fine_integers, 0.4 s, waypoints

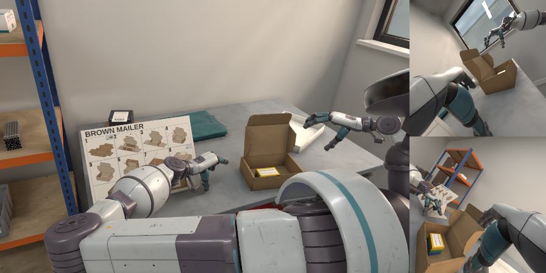R 685 -236 218, 38 45 -81, 53 61 59, 106, tips 24 -4 154, 30 123 154, 6 122 155. L 699 192 62, 30 -51 -81, -42 69 -59, 83, tips 22 14 152, 22 -126 154, 8 -54 94. Base. Camera -209 509 800, 83 -23 -51, -24 -97 6
68470,-23553,21803,9749,26327,8562,10588,2369,-403,15378,2992,12281,15418,576,12168,15486,69921,19169,6241,-7700,27363,-8935,8338,2222,1389,15181,2194,-12563,15407,820,-5414,9353,0,0,0

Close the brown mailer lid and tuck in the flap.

68467,-23546,21804,9748,26328,8562,4083,8138,12139,9495,3703,17214,12469,665,18270,13227,69922,19168,6244,-7703,27363,-8938,8341,2172,1354,15215,2176,-12921,15271,815,-5366,9398,15,-1,1
